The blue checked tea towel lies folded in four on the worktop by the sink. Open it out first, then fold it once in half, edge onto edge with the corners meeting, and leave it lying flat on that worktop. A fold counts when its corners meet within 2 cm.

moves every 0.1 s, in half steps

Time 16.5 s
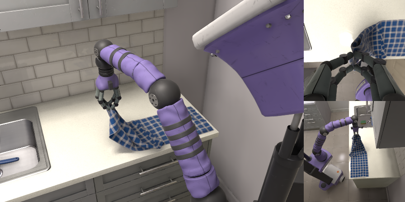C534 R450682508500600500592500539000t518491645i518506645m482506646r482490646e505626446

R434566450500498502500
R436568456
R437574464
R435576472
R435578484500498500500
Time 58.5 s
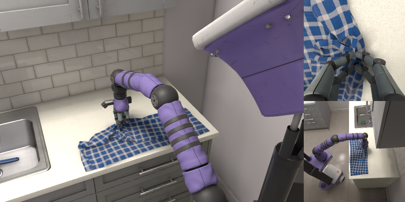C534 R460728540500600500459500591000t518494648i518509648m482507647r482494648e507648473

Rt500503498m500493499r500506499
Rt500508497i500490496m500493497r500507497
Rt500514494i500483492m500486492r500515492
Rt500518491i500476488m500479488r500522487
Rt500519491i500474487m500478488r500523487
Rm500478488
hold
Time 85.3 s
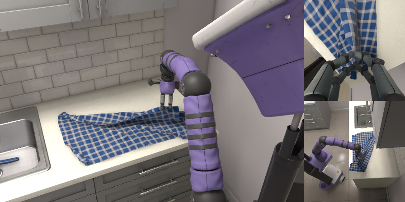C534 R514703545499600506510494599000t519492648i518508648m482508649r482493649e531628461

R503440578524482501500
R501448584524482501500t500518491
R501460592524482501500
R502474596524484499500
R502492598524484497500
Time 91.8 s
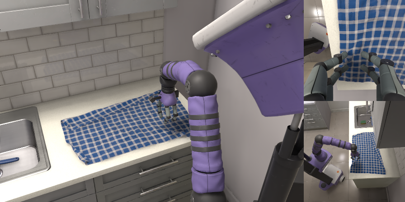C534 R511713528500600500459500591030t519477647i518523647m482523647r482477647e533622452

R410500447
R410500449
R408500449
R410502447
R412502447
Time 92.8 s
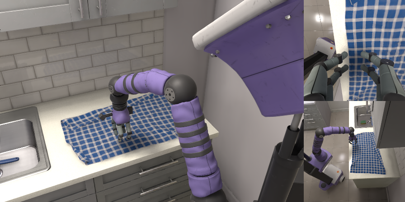C534 R461714499500600500459500591030t519477647i518523647m482523647r482477647e515621444

R414524451500500500500e460518507
R418532453
R430532459
R447528468
R467520479
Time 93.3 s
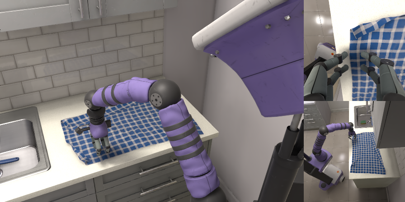C534 R440722487500600500459500591030t519477647i518523647m482523647r482477647e504626445

R486510493
hold
hold
hold
hold
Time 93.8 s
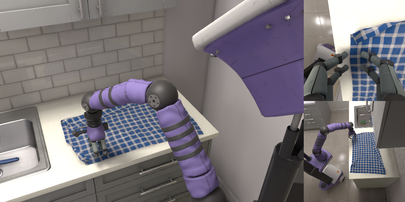C534 R438724486500600500459500591030t519477647i518523647m482523647r482477647e503627445

R498512498500504500500t500498500i500502500m500502500r500498500
R496528496500508500500
R496536494500508500500
R498534496500506500500
R500526496
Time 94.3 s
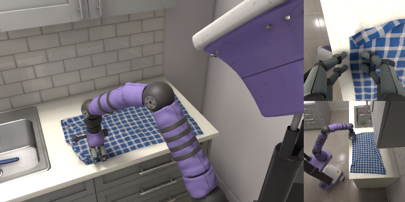C534 R438731485500600500464500593034t519475647i518525647m482525647r482475647e500629447

R498518498500502500500
hold
R500502500
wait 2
R500502500
hold
R500504500
Ri500501500
R502504500i500501500
Rm500501500
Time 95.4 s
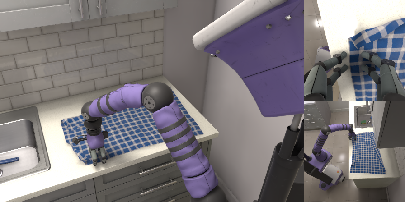C534 R437733485500600500465500594033t519475647i518524647m482524647r482475647e499630447

Rt500505500i500495500m500495500r500506500
hold
Rt500505500i500495500
Rt500505500i500495500m500495500r500506500
R500504498t500505500i500495500m500495500r500506500
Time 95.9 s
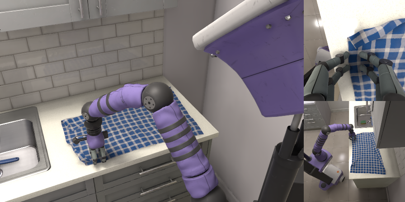C534 R437733485500600500465500594020t519482647i518519647m482519647r482482647e500630447

Rt500505500i500495500m500495500r500506500
Rt500505500i500495500m500495500r500506500
R500506500t500505500i500495500m500495500r500506500
Rt500505500i500495500m500495500r500506500
Rt500505500i500495500m500495500r500506500
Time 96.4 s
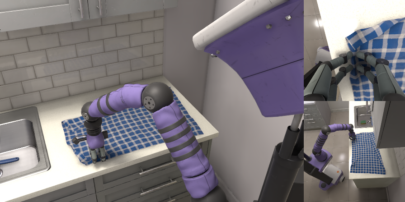C534 R437733485500600500465500594007t519490647i518512647m482512646r482489647e499630447

R502504500t500505500i500495500m500495500r500506500
Rt500506500i500495500m500495500r500506500
Rt500506500i500495500m500495500r500506500
Rt500507499i500495500m500494500r500507499
Rt500502499i500499500
Rt500506497i500493497m500493497r500508496
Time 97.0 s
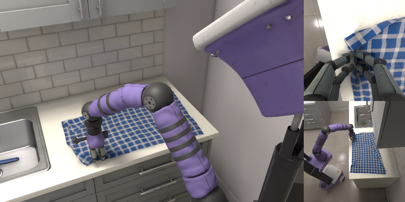C534 R437733485500600500465500594000t519494648i518510648m482509648r482493649e500630447

R500506500t500512494i500485493m500485493r500516492
Rt500517492i500478490m500478489r500523488
Rt500518491i500477488m500477488r500525486
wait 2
Ri500477489r500525487
R502492498
R504478492
R507460486
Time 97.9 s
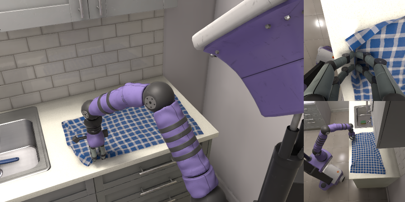C534 R438730484500600500465500594000t519495647i518510647m482509647r482494648e500629446

R509444482
R509442484
R507448484
R506464488
R504484496
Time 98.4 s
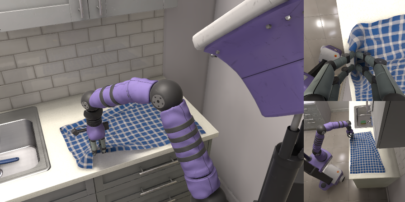C534 R440717480500600500465500594000t519495647i518510647m482509647r482494648e506623440

hold
R500500500
hold
hold
hold
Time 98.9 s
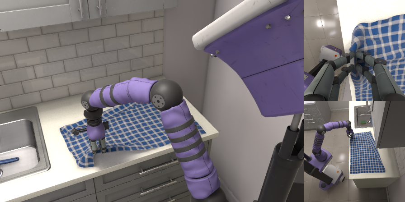C534 R440717480500600500465500594000t519495647i518510647m482509647r482494648e506623440

hold
hold
hold
hold
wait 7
R506500490
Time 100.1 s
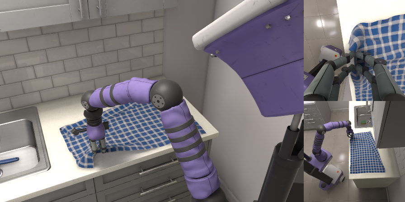C534 R440717480500600500465500594000t519495647i518510647m482509647r482494648e506623440

R513502476
R519504465
R521512463
R521524467
R517536473
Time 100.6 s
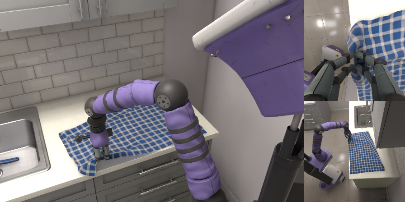C534 R445720472500600500465500594000t519495647i518510647m482509647r482494648e509620435

R511542482
R508540490
R506532494
R504524494t500517492r500524487
R502512496t500510494i500484492m500484492r500516491
